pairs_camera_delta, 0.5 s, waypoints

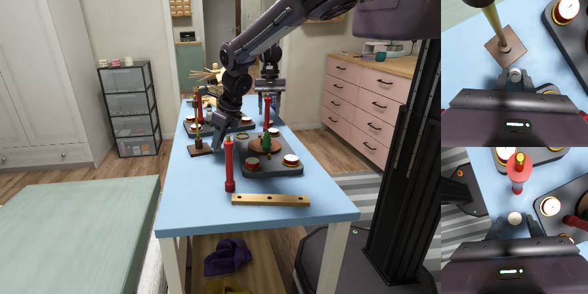R 185 -136 975, 2 98 20, -99 -1 11, 52. L -10 -14 811, -26 79 55, 43 -41 80, 28. Base. Camera 1193, -4 -90 -44

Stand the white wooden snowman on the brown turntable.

R: position x=+0 y=+0 z=-1 | L: position x=+59 y=-41 z=-24 rotation rx=+0.7 ry=+11.9 rz=+5.9 grip=-8 | base forward=+0 left=+0 turn_left=+0.0
